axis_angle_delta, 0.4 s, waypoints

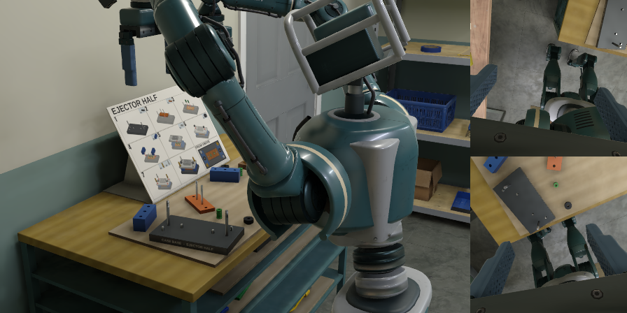R 450 -130 414, 0 0 -100, -21 -98 0, 81. L 348 230 496, 0 0 -100, 0 -100 0, 110. Base. Camera -332 1073 713, 48 -81 -34, -86 -51 0

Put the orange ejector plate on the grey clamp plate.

right position: 5.3 -4.1 -12.8; rotation: 0.02 -0.01 -1.00 11.0; gripper: 6.5
left position: 0.0 0.0 0.0
base: 0.0 0.0 0.0
